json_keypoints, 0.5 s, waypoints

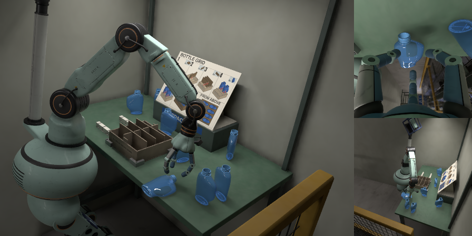R 188 -418 88, -29 1 -96, -50 -86 14, 61, tips 0 -38 147, 33 19 147, -33 19 147. Base. Camera -571 -1144 805, 64 63 -43, 73 -68 10
{"arm": {"points": [222.0, -419.3, 203.2, 207.9, -383.3, 82.7, 167.7, -452.3, 93.8], "thumb": [0.0, -38.2, 146.8], "index": [33.0, 19.4, 146.8], "middle": [-33.3, 19.3, 146.9]}, "base": [0.0, 0.0, 0.000]}

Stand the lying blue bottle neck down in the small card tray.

{"arm": {"points": [78.5, -430.2, 202.6, 129.8, -396.7, 91.8, 84.4, -462.6, 80.3], "thumb": [0.0, -37.5, 146.7], "index": [32.8, 19.0, 146.7], "middle": [-32.7, 18.9, 147.1]}, "base": [0.0, -0.2, 0.000]}
